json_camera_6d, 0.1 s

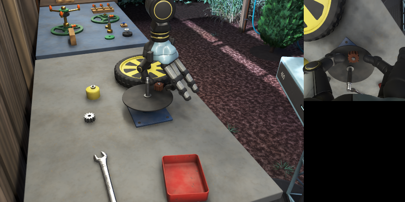R 28 -50 971, 1 84 54, 84 29 -47, 48, tips 0 -36 158, 30 124 157, 0 34 161, -30 125 157. Camera 563, 0 -84 -54
{"arm": {"position": [0.028, -0.050, 0.971], "rotation": [0.550, -0.454, 0.701, 0.835, 0.291, -0.467], "gripper": 0.048, "thumb": [0.000, -0.036, 0.158], "index": [0.030, 0.124, 0.157], "middle": [0.000, 0.034, 0.161], "ring": [-0.030, 0.125, 0.157]}}

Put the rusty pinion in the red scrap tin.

{"arm": {"position": [0.028, -0.051, 0.971], "rotation": [0.550, -0.454, 0.701, 0.835, 0.291, -0.467], "gripper": 0.042, "thumb": [0.000, -0.033, 0.158], "index": [0.030, 0.124, 0.158], "middle": [0.000, 0.030, 0.161], "ring": [-0.030, 0.126, 0.156]}}
